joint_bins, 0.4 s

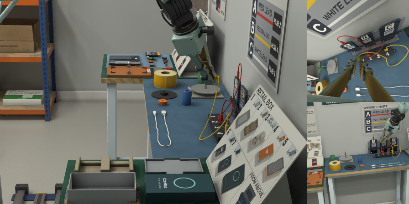R joints -36 40 107 112 1 -50, 779 553 194, 43 33 -84, -32 -81 -49, 11. Torso joints 156. Camera 446 -1164 738, 7 93 -35, 100 -7 2

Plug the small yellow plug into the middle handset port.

125 128 113 163 89 43 0 128
